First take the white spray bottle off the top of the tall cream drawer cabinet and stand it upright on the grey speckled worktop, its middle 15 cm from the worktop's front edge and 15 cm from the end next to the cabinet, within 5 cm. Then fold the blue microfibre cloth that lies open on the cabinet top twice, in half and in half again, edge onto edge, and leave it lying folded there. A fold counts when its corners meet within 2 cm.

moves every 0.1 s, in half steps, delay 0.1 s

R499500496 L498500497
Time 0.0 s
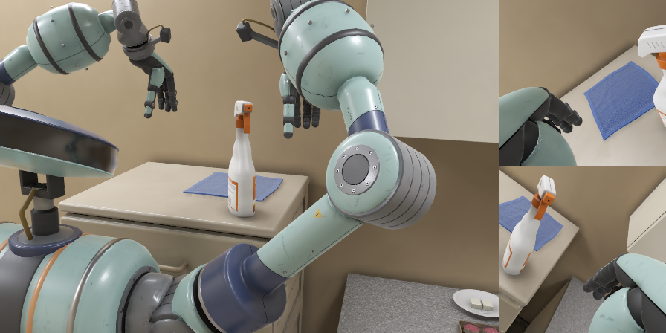C515 R521537457500600501527499596096t515488623i521606624m504606625r487607622e536538367 L450539511499600500473500404096t515512623i521394624m504394625r487393622e369526472

R497498500501502502500t500503501i500497501m500496500r500496500 L497504502t500497501i500503501m500504500r500504500
R496494505502504503500t500507501i500493501m500493500r500493500 L492512513500502500500t500493501i500507501m500507500r500507500
R492490513506510508500t500510501i500490501m500490500r500491500 L486524532502506499500t500490501i500510501m500510500r500510500
R489486523511516512500t500511500i500490500m500490500r500490500 L478538552502510499500t500490500i500510500m500510500r500510500
R486484532514522517500t500510500i500491500m500489500r500490500 L473548569502512499500t500490500i500509500m500511500r500510500
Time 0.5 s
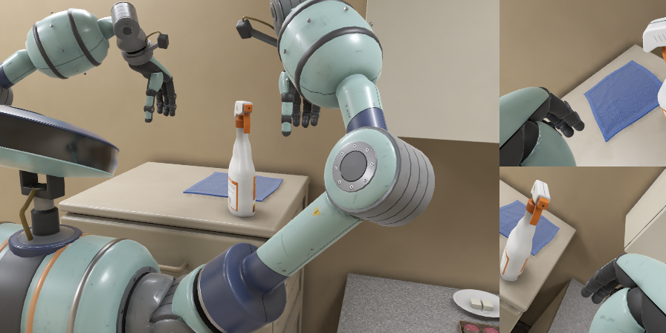C515 R520536459496600504532498595085t515497624i521596626m504597625r488598622e535538368 L448542516499600501470501405085t515503624i521404626m504403625r488402622e367527475

R484480539516526518500t500504500i500498500m500498500r500494500 L470554575502514499500t500490500i500510500m500511500r500510500
R482478540517528520500t501518500i500490500m500494500r500495500e496480542 L470558578503514498500t500489500i500510500m500511500r500511500e474550553
R484478539520526520500t500503500i500498500m500498500r500498500e500484544 L470558578503514498500t500489500i500510500m500510500r500511500e476550549
R485478538520526520500t500506500i500497500m500497500r500498500e501486546 L471554573503514498500t500489500i500510500m500510500r500511500
R485478538518528522500t499494500i500502500e498484546 L475546562502512499500t500495500i500503500m500501500r500505500
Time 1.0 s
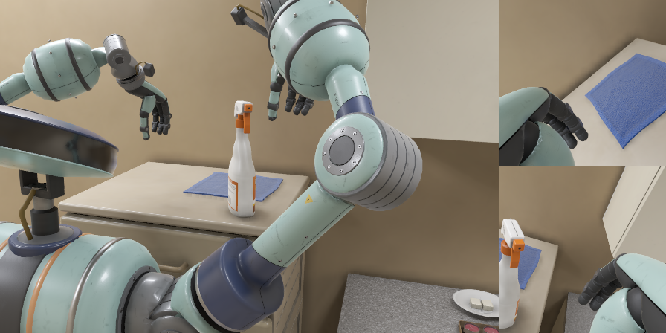C515 R516531471482596521554492584061t515511625i521586626m504588625r488589622e533534371 L441557537501600502459503409052t515487624i521420626m504420625r488420622e357537486

R484480539518528522500e493480545 L479534547502508499500t501484498i500509499m500505499r500504500
R482480540518528519500e494482546 L488522531t500501500i500503500m500503500
R481478538518528519500e500486554 L492512513502502499500t500501500i500501500m500501500r500501500
R481480538518528522500e500486559 Lm500501500
R480480541518526522500e495484558 L499498496
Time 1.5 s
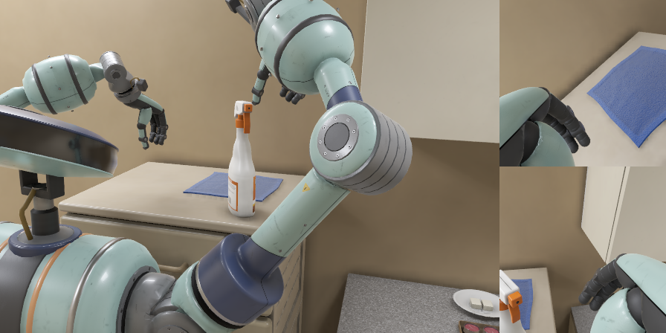C515 R511525483473587541575492566066t515507625i521587626m504588625r488588622e532532378 L437564547502600503454504411040t515480624i521426625m504425625r488425622e352544491

R478482548520526520500e494484563 Lm500501500
R473488559518526519500e494486578
R467496570517526520500e492486592
R467502570513522515500e486488591
R473506559510514510500e489492581
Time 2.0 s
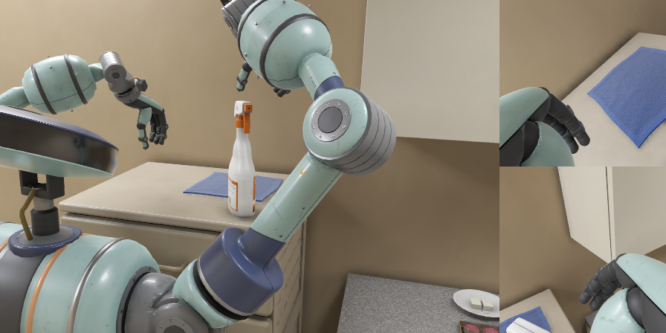C515 R504522499470574561589498546066t515507625i521587626m504588625r488588622e531529390 L438564547502600504454504411040t515480624i521426625m504426625r488425622e352544491

R481506536e494498563
R493502510502502503500
hold
hold
hold
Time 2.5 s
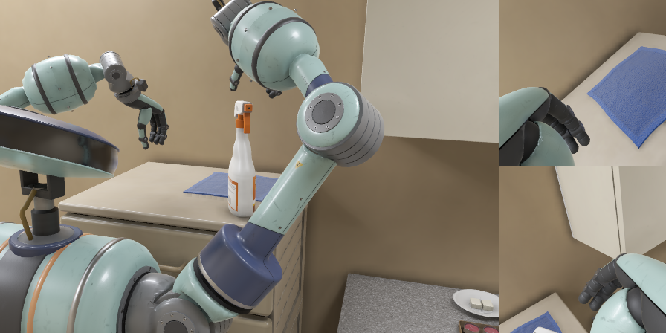C515 R501523506470571564591500542066t515507625i521587626m504588625r488588622e530528398 L438564547502600504454504411040t515480624i521426625m504426625r488425622e352544491

L499500498
hold
R498498497
hold
hold
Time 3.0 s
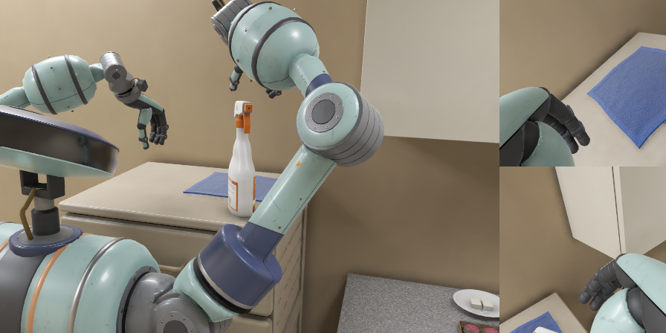C515 R501523506470571564591500542066t515507625i521587626m504588625r488588622e530528398 L438564547502600503454504411040t515480624i521426625m504426625r488425622e352544491

hold
hold
R492516513t500501500i500499500m500498500r500498500e503504542
R484534529500502500500t500503500i500496500m500495500r500495500e505508558
R479548540m500495500r500495500e499508564
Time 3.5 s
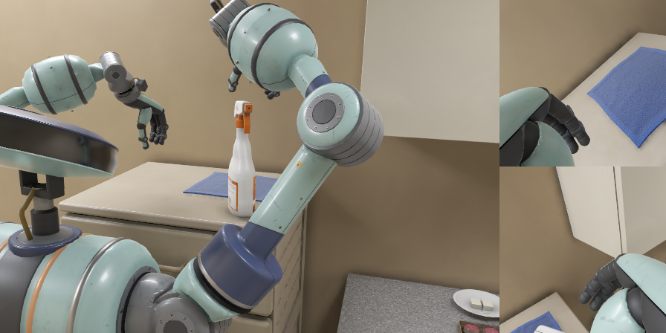C515 R500525508471571564591500542065t515507625i521587626m504587625r488587622e530528399 L438564547502600504454504411040t515480624i521426625m504426625r488425622e352544491

R477548544500502500500t500503500i500496500m500495500r500495500e499510567
R479544540t500503500i500496500m500495500r500495500e501514570
R482534530t500503500i500495500m500495500r500495500e500512562
R490520514t500503500i500495500m500495500r500495500
R497506502t500504500i500495500m500495500r500495500
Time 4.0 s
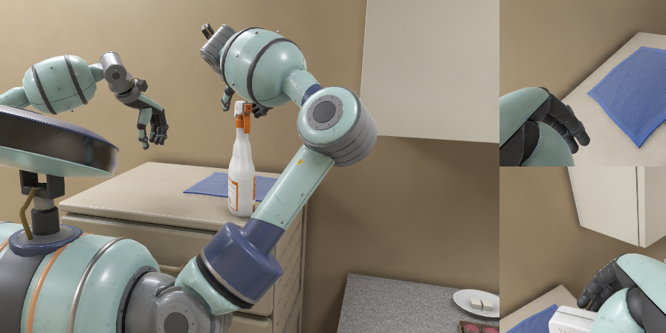C515 R495536519471571564591500541052t515512625i521579626m504578625r488578622e531530410 L438564547502600503454504411040t515480624i521426625m504426625r488425622e352544491

Rt500504500i500494500m500495500r500495500
Rt500504500i500494500m500495500r500495500
Rt500505500i500494500m500495500r500495500
R499498496t500505500i500494500m500495500r500495500
Rt500505500i500499500m500495500r500495500
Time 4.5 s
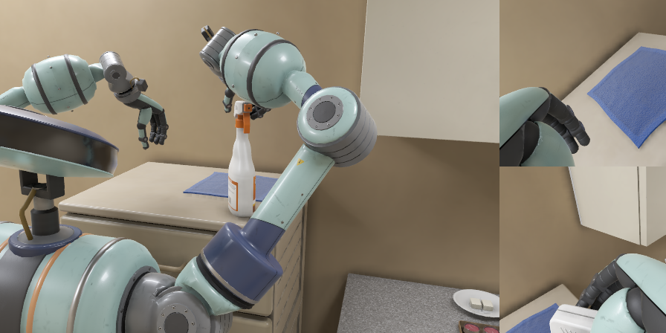C515 R495536519471571565591500541038t515518625i521571626m504570625r488570622e531530411 L438564547502600504454504411040t515480624i521426625m504426625r488425622e352544491

Rt500506500m500495500r500495500
Rt500506500m500495500r500495500
Rt500506500m500500499r500495500
Rt500506500r500495500
Rt500506500m500502500r500495500
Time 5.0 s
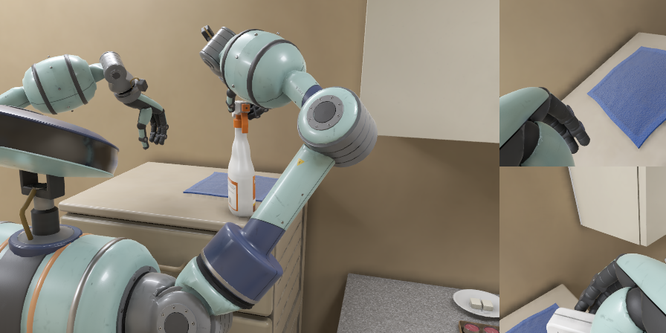C515 R495536519471571565591500541027t515527625i521571626m504566625r488562622e531530411 L438564547502600504454504411040t515480624i521426625m504426625r488425622e352544491

Rt500506499r500495500
Rt500506500r500495500
R498492497t500505500r500494500
R498486497t501512496i500491498m500495498r500506500
R498476497t503524489i500483495m500490496
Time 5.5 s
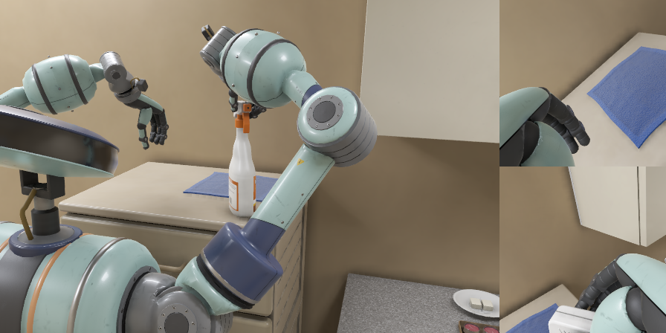C515 R495536519471571564591500541022t515533625i521571626m504569626r487556623e531530411 L438564547502600504454504411040t515480624i521426625m504426625r488425622e352544491

R497468495t504533483i499478493m500487495r500505499
R497464492i499480494r501499498e489502533
R497464490t507531485m501486495r501496498e496508540
R499474491
Rr500497499
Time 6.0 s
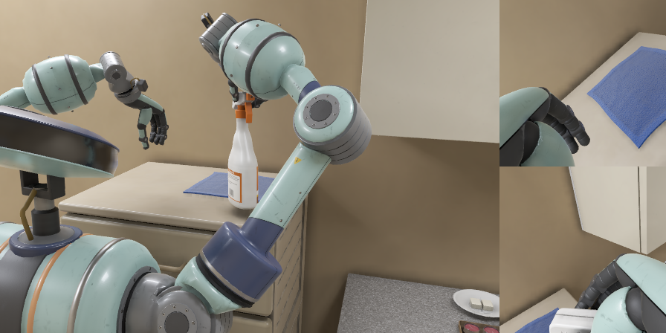C515 R495529519471571564591500541018t514535623i521569625m504568626r488561621e530530413 L438564547502600504454504411040t515480624i521426625m504426625r488425622e352544491

hold
hold
hold
hold
R499492491
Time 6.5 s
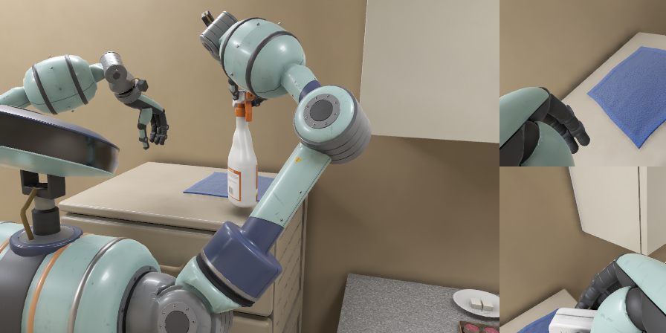C515 R495529519471571564591500541018t514535623i521568625m504568626r487561621e530530413 L438564547502600503454504411040t515480624i521426625m504426625r488425622e352544491

R499492488
R497492490
hold
hold
R500494493
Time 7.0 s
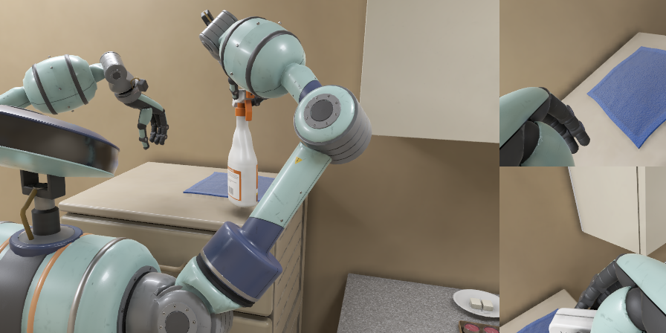C515 R495529518471571565591500541018t514535623i521568626m504568626r487561621e530530413 L438564547502600503454504411040t515480624i521426625m504426625r488425622e352544491

R512494486500498500500
R528494477500494500500
R550494467502488499500t507531485i499480493m500486494r501499500
R567494457502484499500
R584492449500480500500
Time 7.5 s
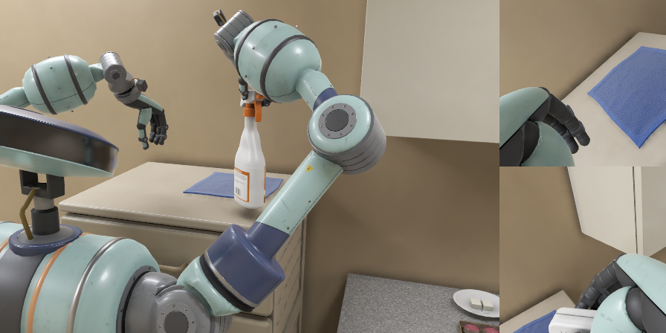C515 R502529515468571563589500546018t514535624i521569625m504568626r487561621e535533409 L438565547502600503454504411040t515480624i521426625m504426625r488425622e352544491

R592492444500478500500e560560481
R598492442500478500500e557562484
R597494443499478498500
R596498446499476498500
R594506445500476500500
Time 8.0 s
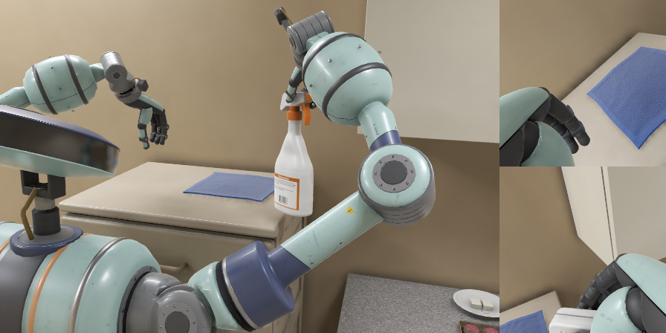C515 R527528501456571555578500562018t514535624i521568625m503568625r488561621e550548398 L438564547502600503454504411040t515480624i521426625m504426625r488425622e352544491

R592522449500478500500
R588538454500480500500
R582558463500482500500
R572570470500484500500
R565580473500484500500
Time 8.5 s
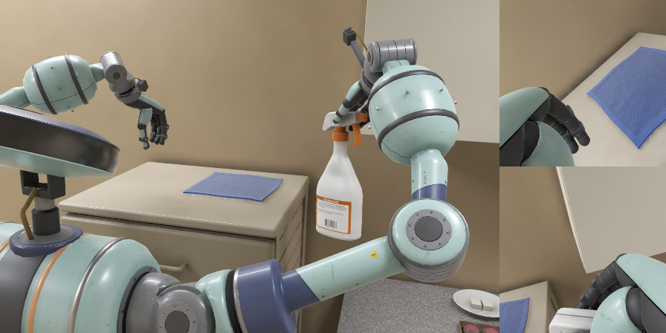C515 R550539490447571547566500575018t515535624i521568625m503568625r488561621e559564390 L438564547502600504454504411040t515480624i521426625m504426625r488425622e352544491

R561582476500486500500
R560580477500486500500
R561582476500486500500
R561582476500486500500
R561582476499486498500
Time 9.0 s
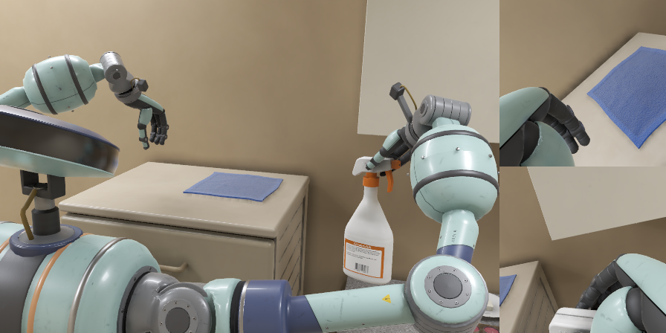C515 R567562485441570539555500583018t515535624i521568625m503568625r488561621e564582383 L438564547502600503454504411040t515480624i521426625m504426625r488425622e352544491

R559580475500486500500
R557580476500486500500
R549580479500488500500
R542580482502490499500
R531578485502494499500
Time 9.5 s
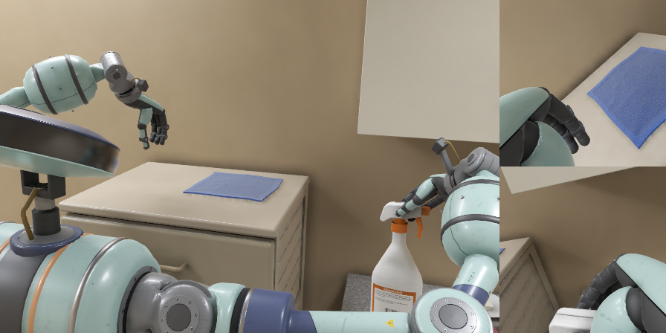C515 R583585481437571532545500589018t515535624i521568625m503568625r488561621e565592379 L438564547502600504454504411040t515480624i521426625m504426625r488425622e352544491

R522576486500494500500
R513574488
R507568490
R501558492500498500500
R500544493
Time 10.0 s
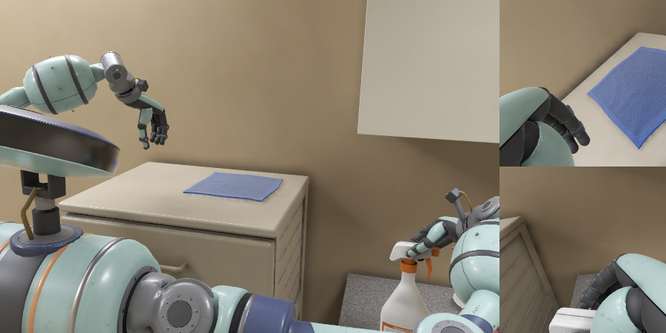C515 R588607479436571530542500591018t515535624i521568625m503568625r488561621e564600376 L438564547502600504454504411040t515480624i521426625m504426625r488425622e352544491

R498520494
Rt508531485
hold
hold
hold
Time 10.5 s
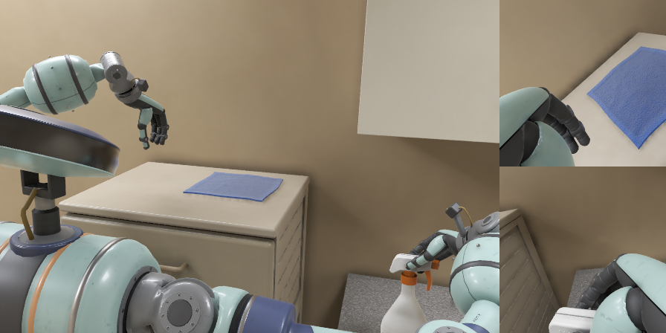C515 R589612479435571529541500591018t515535624i521568625m503568625r488560621e564601375 L438564547502600503454504411040t515480624i521426625m504426625r488425622e352544491

hold
R493492497
hold
R494490495
hold
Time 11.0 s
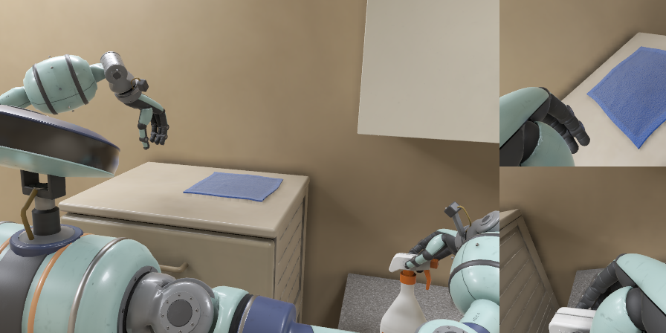C515 R588612479436571529541500591018t516535624i521568625m503568625r488560621e564601375 L438564547502600504454504411040t515480624i521426625m504426625r488425622e352544491

R495492493
hold
R495498493t506531485
R495502493
R495506493
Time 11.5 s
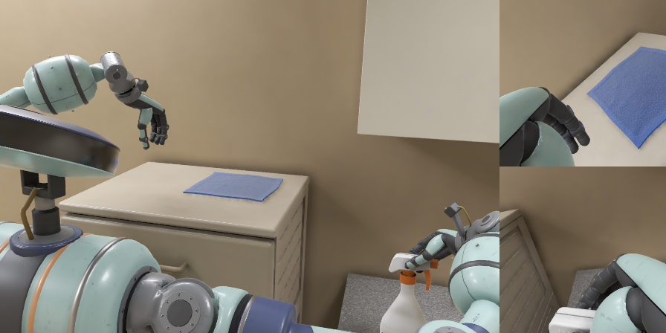C515 R588612479436571529541500591018t515535624i521568625m503568625r488560621e564601375 L438564547502600504454504411040t515480624i521426625m504426625r488425622e352544491

R495504493
R495504493
R495502493
R495502493
R495500493
